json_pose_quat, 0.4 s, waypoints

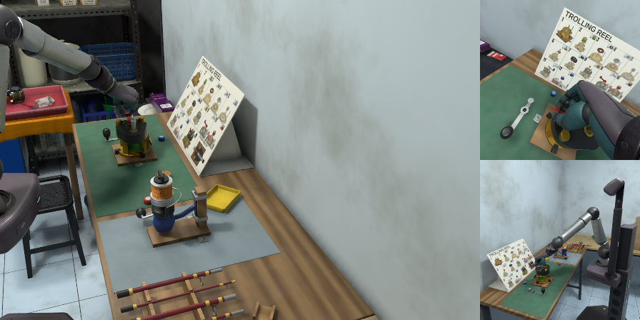R 346 481 133, -7 24 -97, 93 36 2, 2, tips 17 36 124, 16 61 126, 7 45 63, -10 43 56, -22 42 51. Base. Camera 639 -1053 794, 5 88 -48, 100 -5 3
{"arm": {"position": [0.346, 0.481, 0.133], "rotation": [0.095, -0.559, -0.820, -0.078], "gripper": 0.002, "thumb": [0.017, 0.036, 0.124], "index": [0.016, 0.061, 0.126], "middle": [0.007, 0.045, 0.063], "ring": [-0.010, 0.043, 0.056], "little": [-0.022, 0.042, 0.051]}, "base": [0.000, 0.000, 0.000]}

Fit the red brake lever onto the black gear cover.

{"arm": {"position": [0.347, 0.482, 0.133], "gripper": 0.001, "thumb": [0.019, 0.053, 0.118], "index": [0.019, 0.043, 0.120], "middle": [0.007, 0.044, 0.063], "ring": [-0.010, 0.043, 0.055], "little": [-0.021, 0.042, 0.051]}}
